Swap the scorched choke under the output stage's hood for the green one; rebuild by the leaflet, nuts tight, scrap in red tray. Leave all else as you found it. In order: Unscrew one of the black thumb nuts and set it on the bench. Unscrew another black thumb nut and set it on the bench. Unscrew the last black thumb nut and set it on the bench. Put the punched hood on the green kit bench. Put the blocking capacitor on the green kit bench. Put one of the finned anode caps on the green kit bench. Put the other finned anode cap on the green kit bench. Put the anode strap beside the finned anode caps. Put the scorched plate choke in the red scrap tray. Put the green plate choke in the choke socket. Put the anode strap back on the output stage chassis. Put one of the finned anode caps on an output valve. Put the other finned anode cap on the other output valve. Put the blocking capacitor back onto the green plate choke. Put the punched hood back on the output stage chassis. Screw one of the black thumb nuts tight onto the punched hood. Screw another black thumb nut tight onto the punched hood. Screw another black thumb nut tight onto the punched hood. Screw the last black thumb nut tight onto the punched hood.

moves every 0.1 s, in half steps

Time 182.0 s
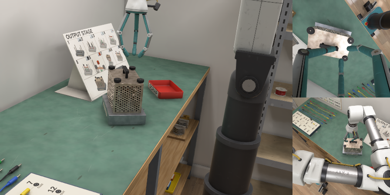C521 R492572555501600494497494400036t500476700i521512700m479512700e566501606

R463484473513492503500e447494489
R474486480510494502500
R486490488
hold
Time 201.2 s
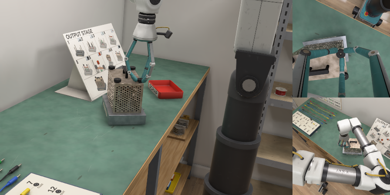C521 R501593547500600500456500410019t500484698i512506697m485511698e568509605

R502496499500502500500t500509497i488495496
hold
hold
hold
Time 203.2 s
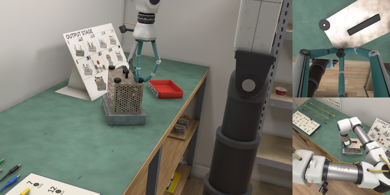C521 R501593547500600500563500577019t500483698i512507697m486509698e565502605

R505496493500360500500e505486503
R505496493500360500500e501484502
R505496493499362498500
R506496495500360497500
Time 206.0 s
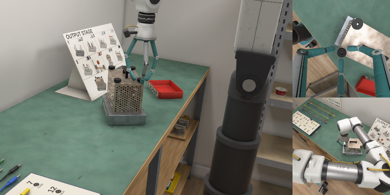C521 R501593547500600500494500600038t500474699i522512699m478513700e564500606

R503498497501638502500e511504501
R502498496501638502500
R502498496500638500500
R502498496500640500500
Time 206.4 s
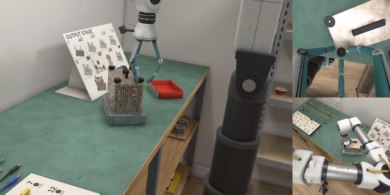C521 R501593547500600500568500573038t500474699i522512699m478513700e565502606

R500498497500640500500
R502498499500638500500
R500498497500638500500e508502501
R502498499502638499500
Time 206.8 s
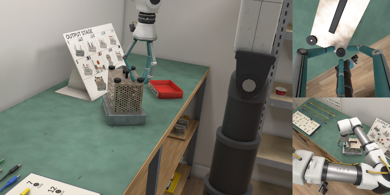C521 R501593547500600499600500502038t500474699i522512699m478513700e566504605

R502498496502640499500
R502498496500640500500
R502498496500638500500
R500496497501638502500
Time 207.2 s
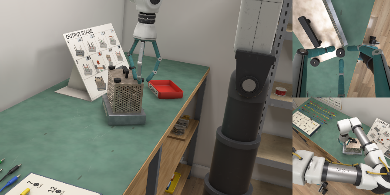C521 R502593547500600500570500429038t500474699i522512699m478513700e566505605

R500498497500638500500t500501500i499500500m501499500
R500498497500640500500t500506498i493496498m508495497e507504499
R503498497500640500500t500502500i499499500m502499500
R503496497500638500500t500504499i496497499m505497499
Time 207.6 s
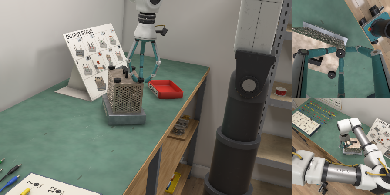C521 R501593547500600500496500400030t500478699i518510698m482511699e567507605

R502496496500614500500t500508498i491495497m510494497
R502498496500574500500t500503501i497499501m503499501
Rt500501502i499500502m498501501
Rt500500501i499500501m503497500
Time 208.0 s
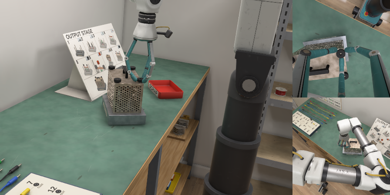C521 R502593547500600500456500410025t500481700i515509699m483511700e568508605

Rt500508497i489493496m513491495
Rt500518493i477487490m525485490
Ri479488491
Rt500512496i484492494m518488493
Rt500511497i484493494m518488493
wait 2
R502496499
hold
Ri483494494m518487493
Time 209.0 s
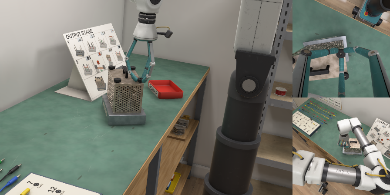C521 R502593547500600500456500410019t500485698i513506698m485510699e568508605

hold
hold
R502496499500456500500
R502496499500410500500
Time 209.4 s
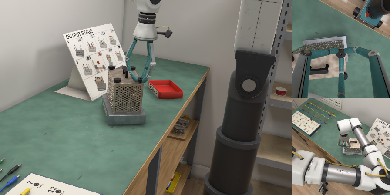C521 R502593547500600500466500406019t500485698i512508698m484509699e568508605

R502496499500376500500e504484505
R500498497500366500500m521489492
R500496497500362500500
R502496496500360500500
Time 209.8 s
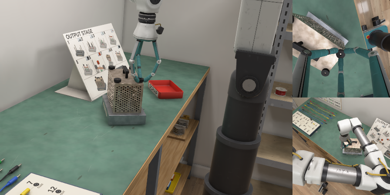C521 R502593547500600499542500409019t500484698i511508698m484508699e567506605

R501496494501360502500t500512496i484491493m523490491
R501498494501362502500t500514495i482489492m526489490e500486503
R502496493500362500500t500517494i479488491m528488488
R502496493500360500500t500518494i477488490m528487488
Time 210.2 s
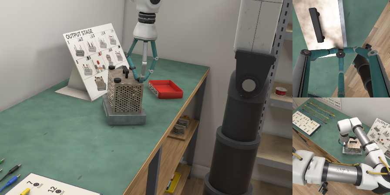C521 R501593548500600500595500468018t500484698i512506698m485509699e566504605

R505496493500360500500i477489490
R505496493500360500500i476490490
R507496492500360500500e503484503
R507496492502360499500
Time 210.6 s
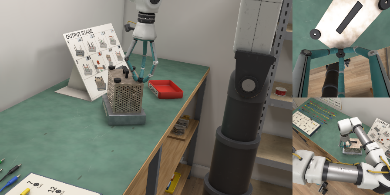C521 R501593548500600500589501546018t500484698i513506698m486509699e566503605

R507496492502360499500
R508498494500362500500
R508498494499362498500m525485489
R509496495499360498500
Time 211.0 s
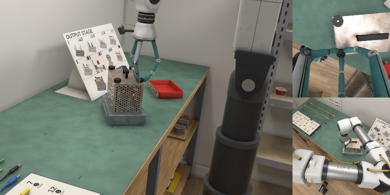C521 R501593547499600500528500596018t500484698i513506698m486509699e565501606

R509496495502360499500e503486503
R509498495502360499500e504484505
R510498497502362499500i474491489
R509498498500362497500
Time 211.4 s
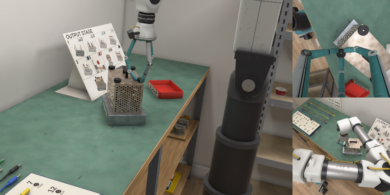C521 R501593547499600500449499586018t500485698i513507699m486510699e564499606

R509496498500360497500
R507498499499360498500
R507498499500360500500
R507498502500368500500t500512496i480491492m520487492e504486502
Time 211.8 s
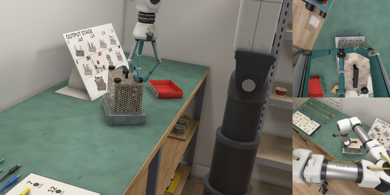C521 R501593547499600499403500523018t500486698i513508699m485510699e564498606

R506498501502404499500t500504499i493497498m507496498
R506498501502448499500t500499500i501500500m500500499
Rt500498500i501500500m499500500
R503498500t500498500i502500500m499500500
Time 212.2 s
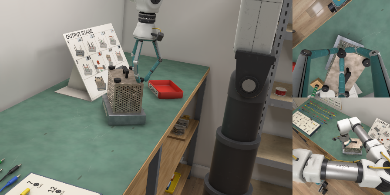C521 R502593547500600500400500490023t500484698i515510699m484511699e564497606

Rt500497500i501500500m498500500
Rt500494501i505502500m495502500
Rt500493501i506503500m495502500
Rt500494501i506503500m496502500
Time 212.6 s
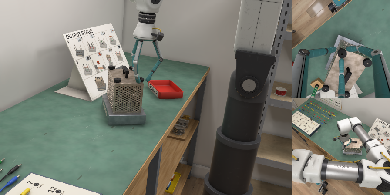C521 R502593547500600500400500490035t500477699i521512699m479513700e563497606

Rt500496500i503502500m498500500
Rt500498500
hold
hold
R501498494500544500500
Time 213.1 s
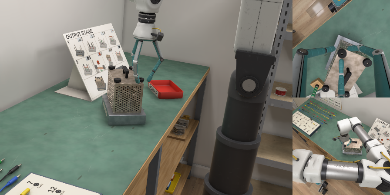C521 R502593547500600500400500491039t500475699i523513699m478513699e563497606

R502498496500588500500
R502498496500624500500
R500498497500636500500
R500498497500638500500e508504501
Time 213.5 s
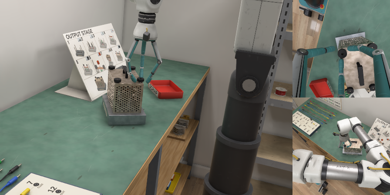C521 R502593547500600500417500556039t500475699i523513699m478513699e564499606

R500498497500638500500
R502498496500638500500
R503498497500640500500
R502498499501640502500
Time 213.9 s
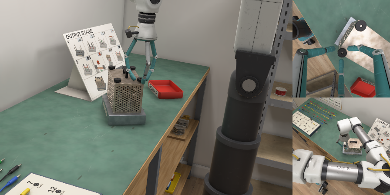C521 R502593547500600499484501599039t500475699i523513699m478513699e564500606

R500498497503640500500
R502498496502638499500
R502498496500638500500e508504501
R500498497500638500500
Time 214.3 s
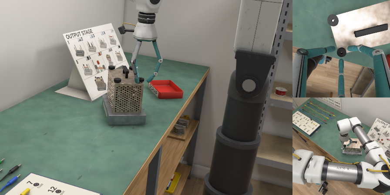C521 R502593547500600500560500580039t500475699i523513699m478513699e565502605

R500496497500638500500
R502496496500638500500
R502498496500640500500
R503498497501640502500
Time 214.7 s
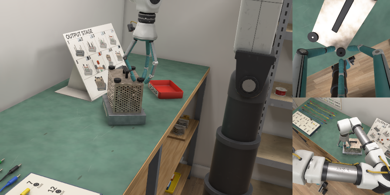C521 R502593547500600499599500511039t500475699i523513699m478513699e566503605

R502498499501640502500e510504500
R500498497502638499500
R500498497500638500500
R499498496500638500500
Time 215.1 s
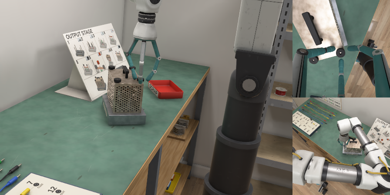C521 R501593547500600500577500436039t500475699i523513699m478513699e566505605

R502498496500638500500t500502500i498499500m502499500
R502496496500640500500i497498500m503498500e507506499
R503498497500640500500t500508498i489493497m511493497
R500498497500640500500t500502500i498498500m502499500
